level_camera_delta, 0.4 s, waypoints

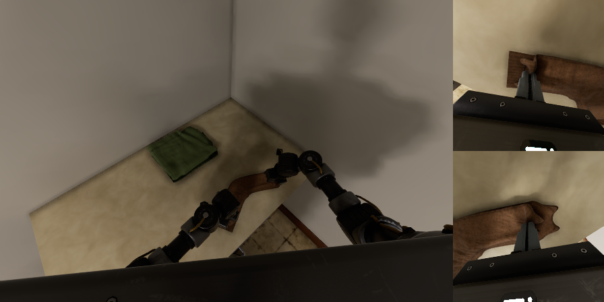R 220 803 399, -4 98 20, 97 0 23, 2. L 1 805 219, 1 100 5, 39 -5 92, 4. Base. Head -5 55. Camera 1628, 0 82 57, 100 0 0

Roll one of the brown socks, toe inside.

R513501503500500500534 L496500489502500500532 B500500500 E497499
